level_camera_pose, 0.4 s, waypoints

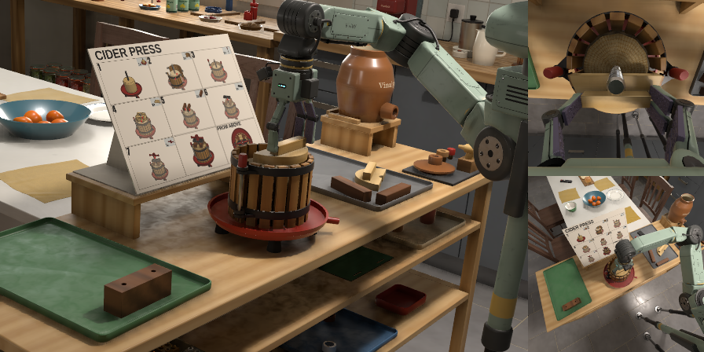R 84 454 1608, -1 100 0, 59 0 81, 99. Base. Camera 657, 2 31 95, 100 -8 0
R521613652499600500559500581099 B500500500

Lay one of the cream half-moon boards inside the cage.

R521619652499600500559500581090
